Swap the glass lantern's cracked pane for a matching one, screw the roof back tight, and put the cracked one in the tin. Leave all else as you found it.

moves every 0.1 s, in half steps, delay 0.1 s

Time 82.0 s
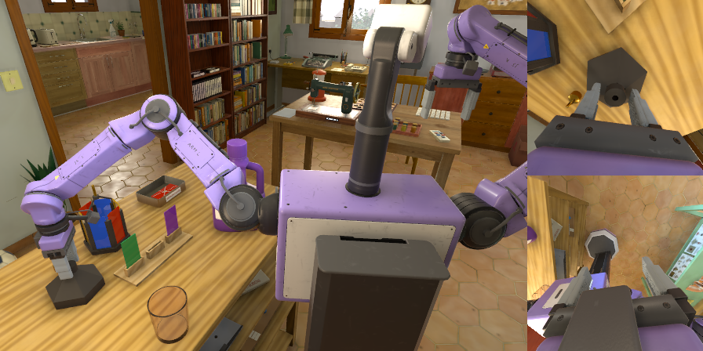C528 R622566460499600500600501494094e668552403 L375656410500600500524500403052e443561438

L500500500500498500460
L500500500500500500460
hold
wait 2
L500482500500494500500
L500460500500488500500
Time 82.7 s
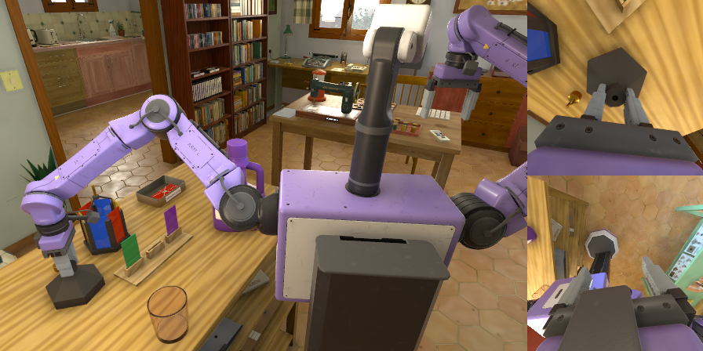C528 R622566460499600500600501494094e668552403 L375656410500600500525500403034e443561438

L500422500500478500500
L500392500499470502500
L502368501500462500500e539462502
L502358501500460500500
L501354502500458500500
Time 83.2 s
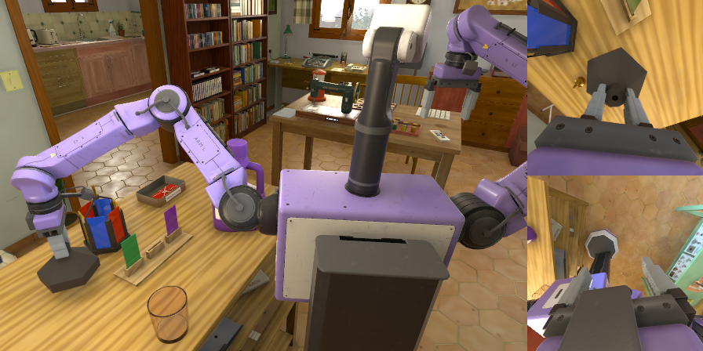C528 R622566460499600500600501494094e668552403 L375638410500600500543500409034e448555438

L500356508500456500500
L499360518500454500500e532470490
L501366534500452500500
L501380556500452500500
L503396580500452500500
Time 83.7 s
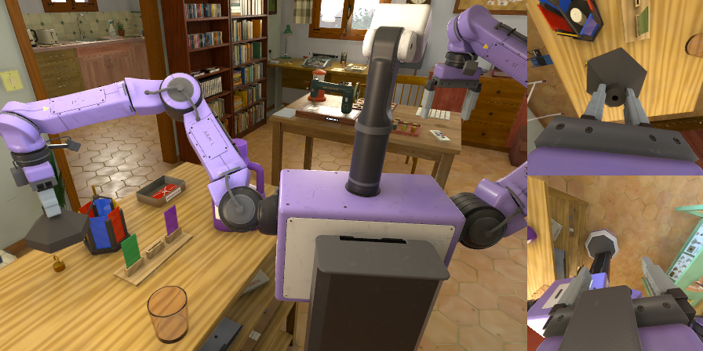C528 R622566460499600500600501494094e668552403 L375609414500600500569500428034e455548437

L502424604500454500500
L502448621500456500500e513506522
L502472634500458500500e508516531
L503486640500462500500e503522534
L503496638500464500500
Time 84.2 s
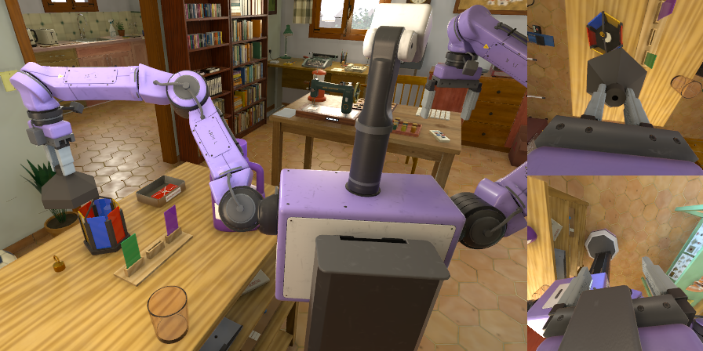C528 R622566460499600500600501494094e668552403 L375595437500600500589500454034e459547439

L504502628502468501500
L503510594502476501500
L502518561502484501500
L500520529
L501516511
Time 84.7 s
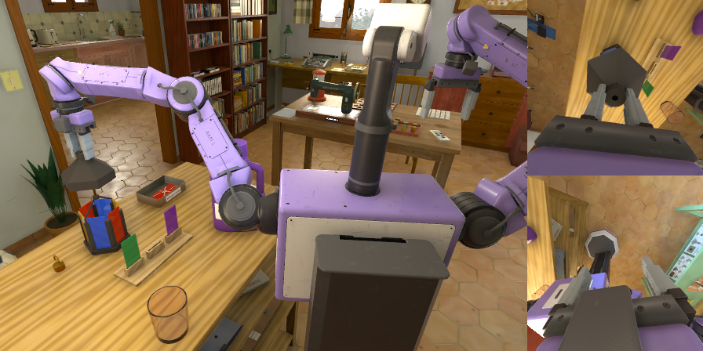C528 R622566460499600500600501494094e668552403 L376597459500600500596500472034e458552444

hold
hold
L500498500
hold
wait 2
L501516498
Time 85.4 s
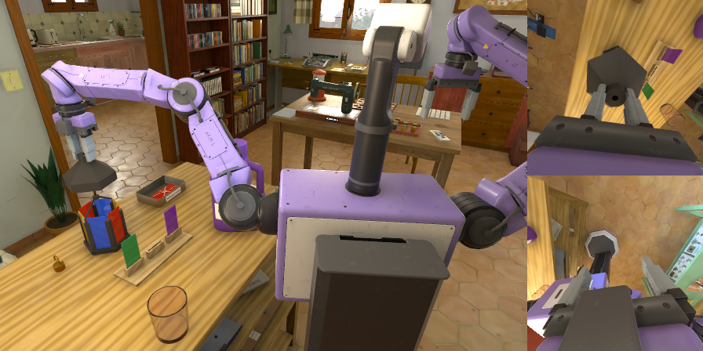C528 R622566460499600500600501494094e668552403 L376599460500600500596500472034e458552445

L501536498e505514518
L501572498e508524531
L501598498e508534538
L502602501
L502586501
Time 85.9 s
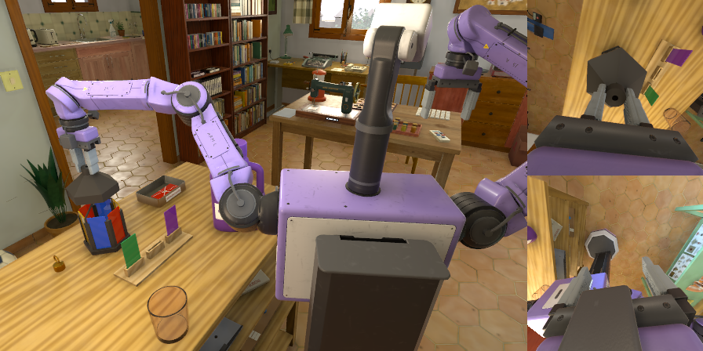C528 R622566460499600500600501494094e668552403 L376611459500600500596500472034e459556449

L502564501
L501550496
L501542498
L501536498
L500524500
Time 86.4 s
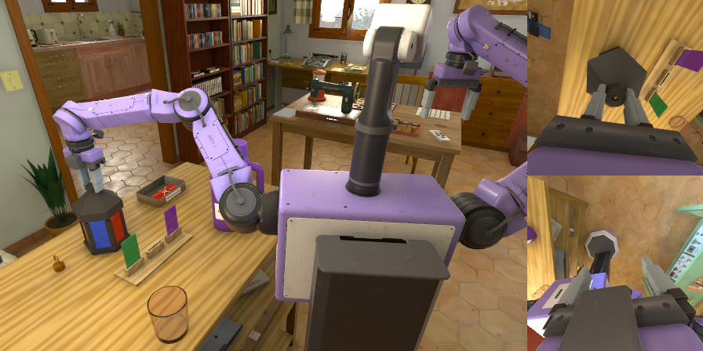C528 R622566460499600500600501494094e668552403 L376625459500600500596500472034e459560453

L502514501
L502504501
hold
hold
hold
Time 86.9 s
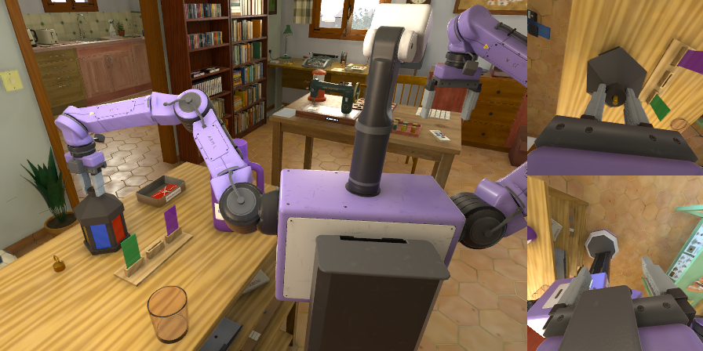C528 R622566460499600500600501494094e668552403 L376628459500600500596500472034e459562454

hold
hold
hold
L500502500500500500515
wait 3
L501492498
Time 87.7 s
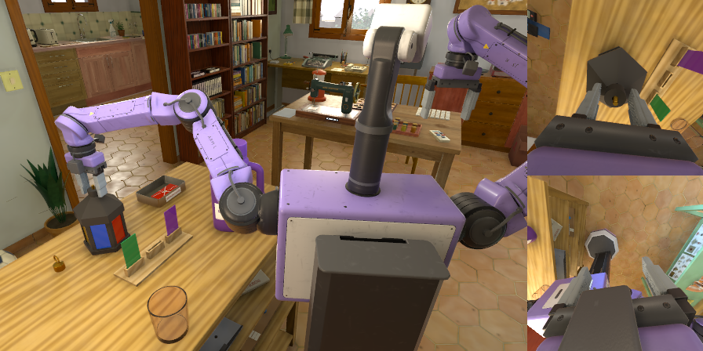C528 R622566460499600500600501494094e668552403 L376628459500600500596500472049e459562454

L501478498e502496499
L499450498e502488492
L495420495
L480414474500494500500
L460436443500484500500
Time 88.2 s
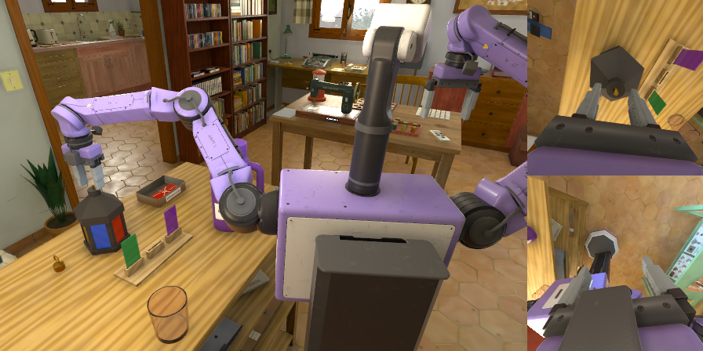C528 R622566460499600500600501494094e668552403 L375619459500600500596500472049e459560452

L437466414500474500500
L422488399500470500500
L419506394500468500500e424522446
L421522397500466500500e424532446
L433546411500466500500e433542456
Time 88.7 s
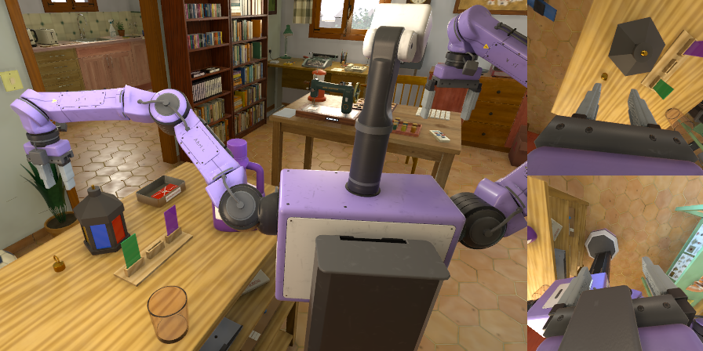C528 R622566460499600500600501494094e668552403 L362613441500600500600500491049e447558441

L448576432499468502500
L467602455499474502500
L482622476499478502500
L492628492500480500500
L499632498500482500500e487552523
